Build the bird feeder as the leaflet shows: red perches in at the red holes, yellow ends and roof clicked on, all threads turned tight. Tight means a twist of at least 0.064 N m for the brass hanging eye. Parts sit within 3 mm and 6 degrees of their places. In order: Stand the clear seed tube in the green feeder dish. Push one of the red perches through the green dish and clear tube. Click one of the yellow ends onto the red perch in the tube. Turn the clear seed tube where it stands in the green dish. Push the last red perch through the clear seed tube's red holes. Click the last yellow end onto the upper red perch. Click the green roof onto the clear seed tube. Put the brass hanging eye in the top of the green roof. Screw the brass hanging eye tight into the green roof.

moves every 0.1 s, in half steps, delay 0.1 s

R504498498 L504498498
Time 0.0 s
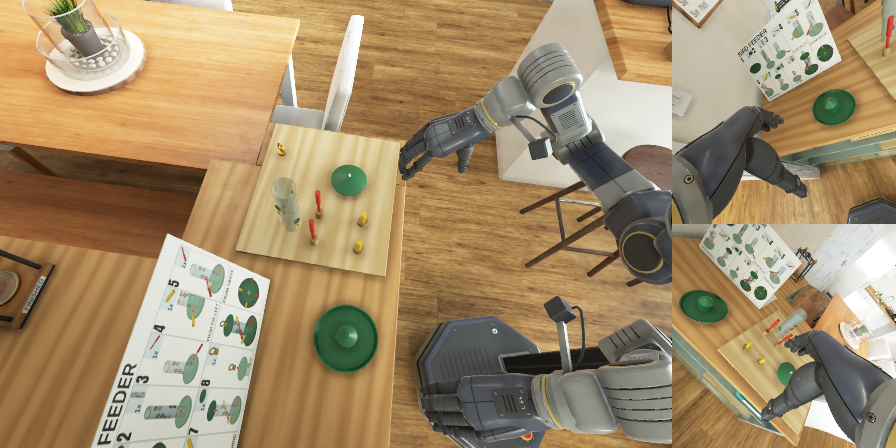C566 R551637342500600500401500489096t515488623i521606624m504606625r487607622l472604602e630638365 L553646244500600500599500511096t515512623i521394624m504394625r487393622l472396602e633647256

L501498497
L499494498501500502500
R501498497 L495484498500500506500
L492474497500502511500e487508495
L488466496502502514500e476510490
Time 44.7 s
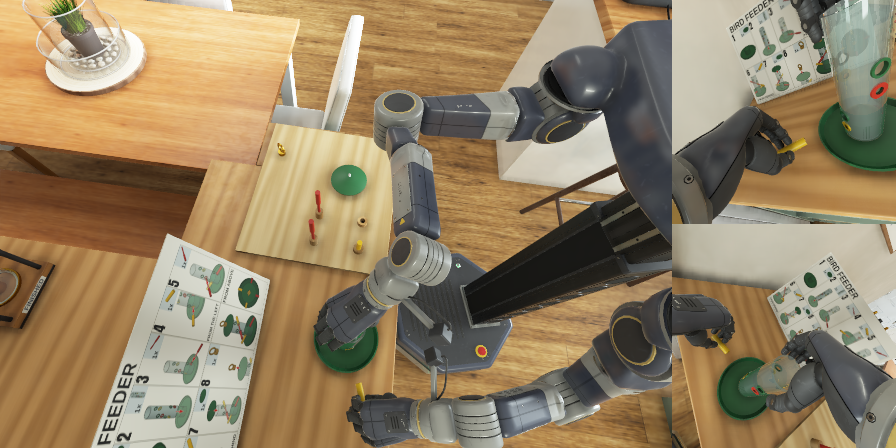C566 R510663269501600500415501447068t514505624i521588625m504588625r488588622l473589609e533623361 L518693237476596514596521520008t515464624i521441626m504441625r488446621l472444609e622689239

R498424532516496514500t500511500i500488500m500488500r500488500l500490499e500438500 Le498500498
R494436546524494519500t500509500i500489500m500493500r500495500l500495500
R490454557527494522500t500508500i500494500m500494500r500494500l500495500
R487470567527494522500t500502500i500496500m500496500r500496500l500498500
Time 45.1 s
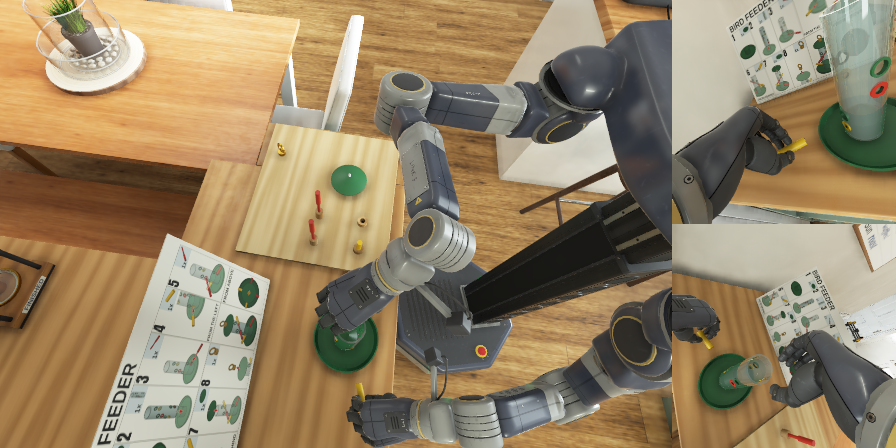C566 R508646275491599512417499445035t515522624i521571626m504572626r488572622l472572609e533611362 L518693237476596514596521520008t515464624i521441626m504441625r488446621l472444609e622689239

R485488575527494522500t500499500m500499500e504472541
R485498581527494522500t500504499i500496499m500498499e506476545
R484502583527496522500t500502500i500499500m500499500e507480549
R485504579527494522500t500506499i500497499m500497499e509482548
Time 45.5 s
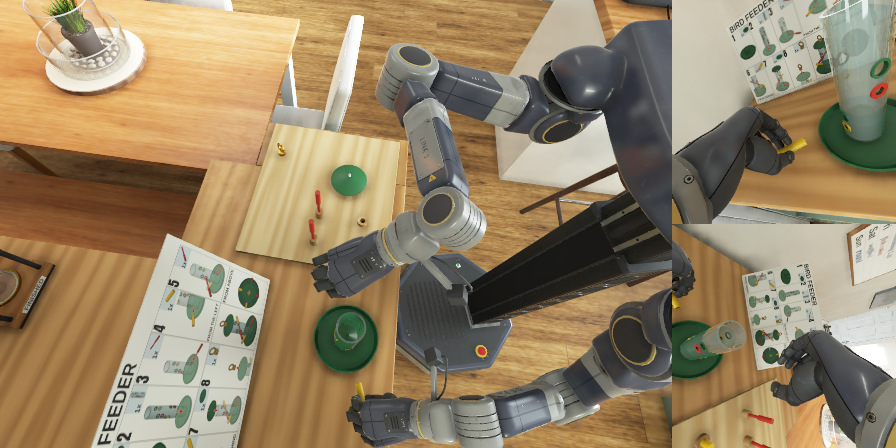C566 R505643290475592529419497441029t515524624i521567626m504569626r488568622l472571609e534604370 L518693237476596514596521520008t515464624i521441626m504441625r488446621l472444609e622689239

R485510575527494522500t501512497i500494498m500495499e510486544
R487522567527494522500t500499500i500501500m500500501e509490536 Lt500494499m501503499
R490534559527494522500m500502501e507496525
R493546550527494522500e502504512
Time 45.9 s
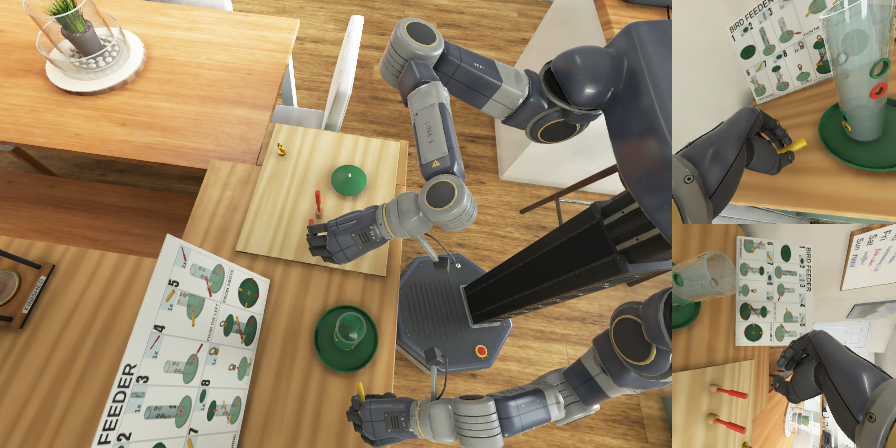C566 R500644308459579546423496437016t516533623i521562624m504565624r488568622l472570609e536601380 L518693237476596514596521520008t515464624i521441626m504441625r488446621l472444609e622689239

R494558540526494520500e498510500 Lt501493498i500505499m500504499r500501500l500501500
R496570532525496522500
R496578526527496522500
R499584522527494522500
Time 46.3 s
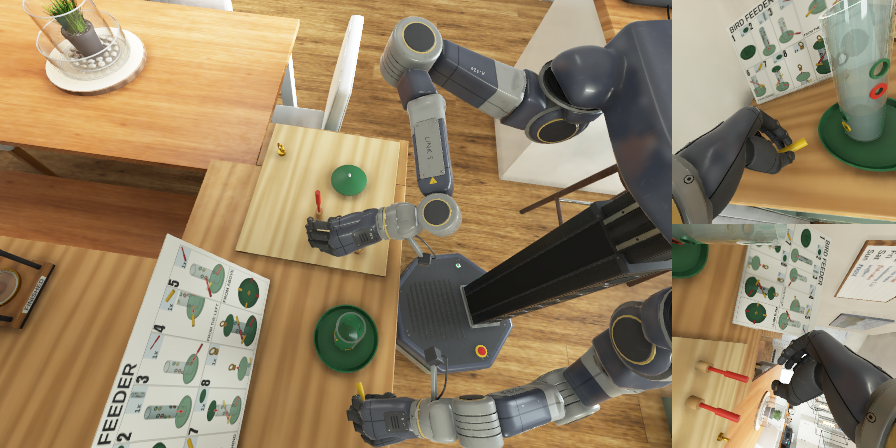C566 R497657319443557559427497432026t515527624i521567625m504568626r488568622l472570609e535603381 L518693237476596514596521520008t515465625i521442626m504442625r488447622l472445609e622689239

R499586522527494522500e488544458
R500566516520496517500
R501530506509498507500
hold
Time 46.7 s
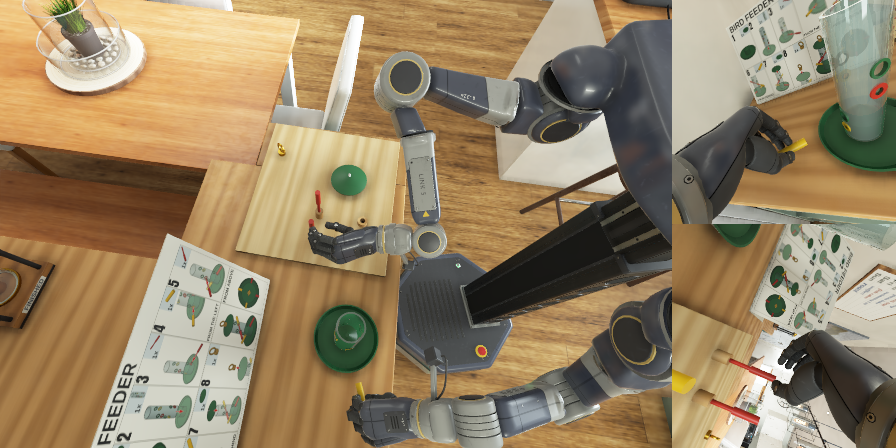C566 R496674324433535566430499429026t515526624i521567625m504568626r488568622l472570609e533612373 L518693237476596514596521520008t516465625i521442626m504442625r488447621l472445609e622689239

hold
R490504515
R478510525
R474512529
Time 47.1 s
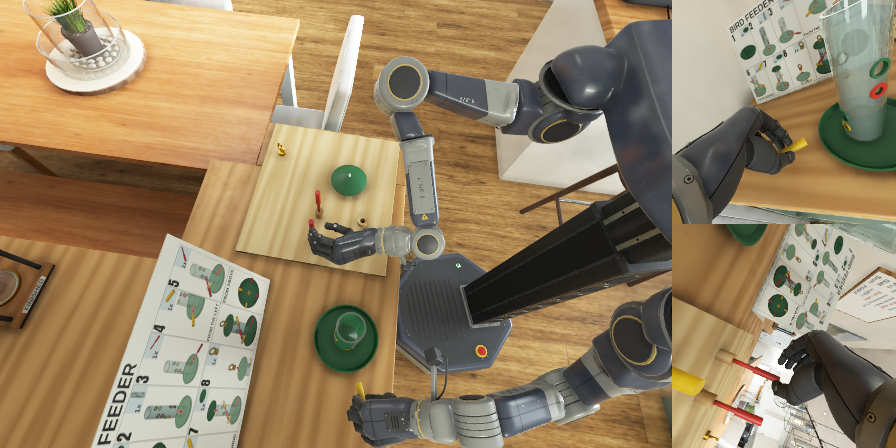C566 R495675325433534566430500429026t515526624i521567625m504568626r488568622l472570609e533613373 L518693237476596514596521520008t516465625i521442626m504442625r488447621l472445609e622689239

R476510527
R488506516 Lt500492498
hold
hold
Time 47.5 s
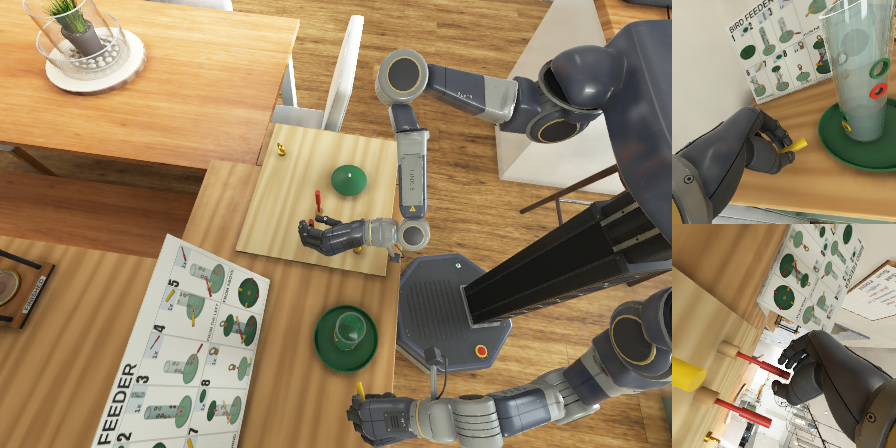C566 R490677330433534566430500429026t515526624i521567625m504568626r488568622l472570609e534613378 L518693237476596514596521520008t516465625i521442626m504442625r488447621l472445609e622689239

Rt500503500i500497500m500495499r500495500l500496500
Rt500504500i500496500m500494499l500495500
Ri500496500r500494500l500495500
Rt500503500i500496500m500495500r500494500l500495500
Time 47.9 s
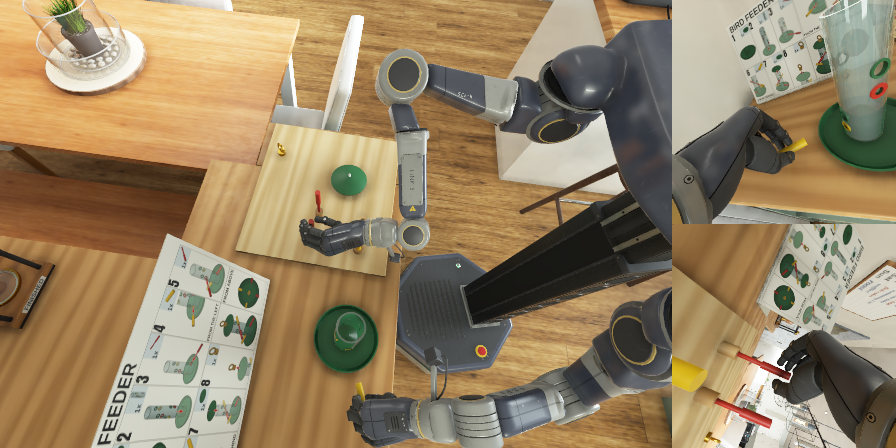C566 R490678330433534566430500429019t515529624i521564625m504563625r488564622l472567609e534613378 L518693237476596514596521520008t515465625i521442626m504442625r488447621l472445609e622689239

Rt500503500i500496500m500496500r500494500l500495500
Ri500495500m500496500r500494500l500495500
Rt500503500i500495500m500496500r500494500l501495500
Rt500503500i500495500m500496500r500494500l501495500
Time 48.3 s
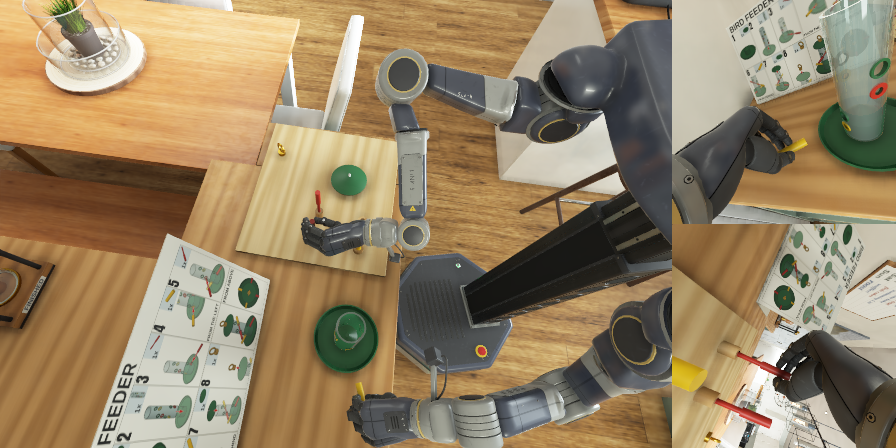C566 R490678330433534566430500429012t515532624i521559625m504558625r488557622l472561609e534613378 L518693237476596514596521520008t515465625i521442626m504442625r488447621l472445609e622689239

Rt500499500i500499500m500496500l500495500
Rt499500500i500499500m501500500l500495500
Rt500505499i500497499m500500499
Rt500509498i500495499
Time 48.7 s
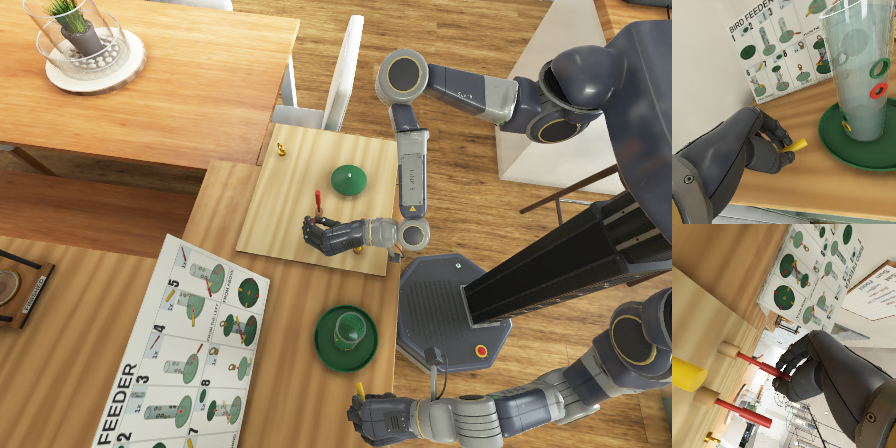C566 R490678330433534566430500429011t515531624i521557626m504556625r488552622l472555609e534613378 L518693237476596514596521520008t515465625i521442626m504442625r488447621l472445609e622689239

Ri500496498m500499499
Ri499495498m500497499r500499500l500499500
hold
hold
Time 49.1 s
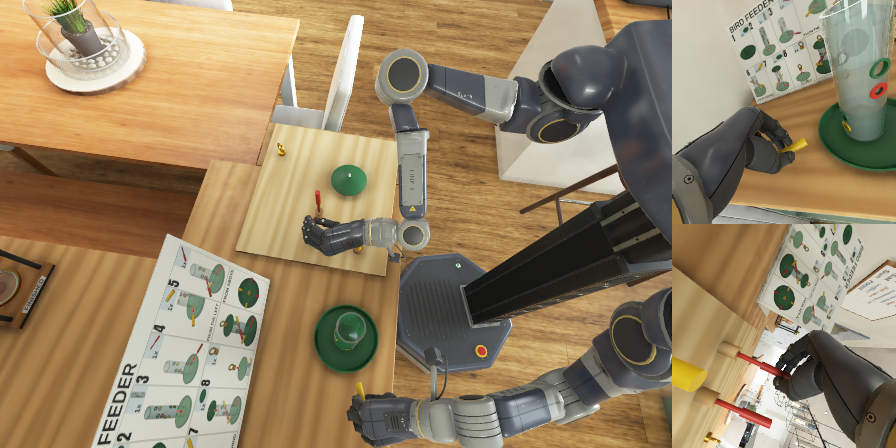C566 R490678330433534566430500429009t515533624i521557625m504556625r488551622l472553609e534613378 L518693237476596514596521520008t515465625i521442626m504442625r488447621l472445609e622689239

R502472502t501507498e502474500
R502444502
R502434500
R502442500498500498500
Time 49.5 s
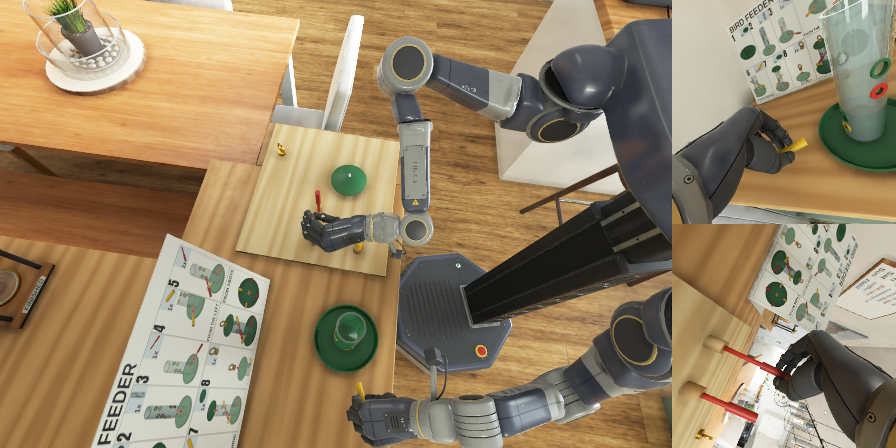C566 R490672330433534566430500429008t515533624i521557625m504556625r488551622l472553609e534608379 L518693237476596514596521520008t515465625i521442626m504442625r488447621l472445609e622689240

R503472496489506490500
R505504491478512485500
R506516489474514482500e500514512
R506518489473512480500e502512514
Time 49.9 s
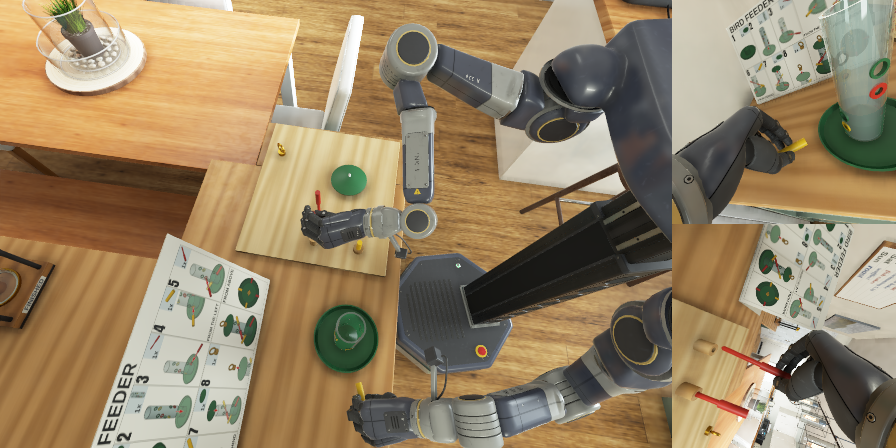C566 R491666328440547565426498433008t515533624i521557625m504556625r488551622l472553609e535605382 L518693237476596514596521520008t515465625i521442626m504442625r488447621l472445609e622689240

R506518489473512480500
R507518491472514482500
R505518493472514482500 L502500502
R505520491473512480500
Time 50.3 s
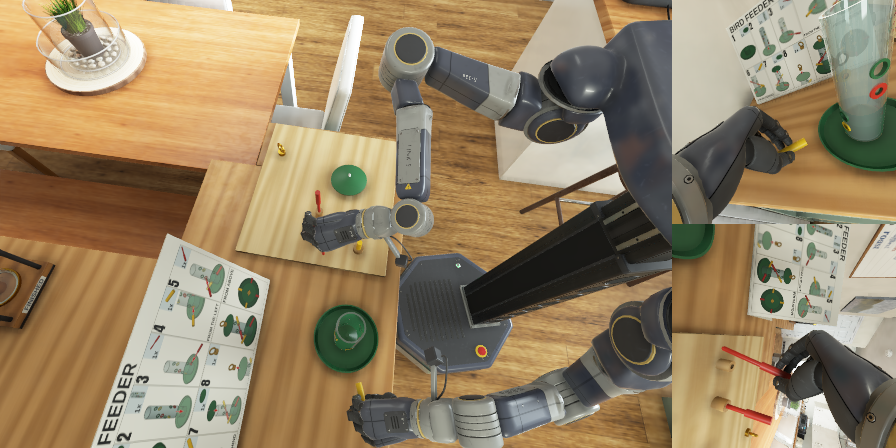C566 R492671326456568558419497442008t515533624i521557625m504556625r488551622l472553609e536609385 L518693237476596514596521520008t515465625i521442626m504442625r488447621l472445609e622689239

R505520491473512480500
R505518491472512482500e505524519
R505518491472512482500e506522517
R505520493473514480500e507526521
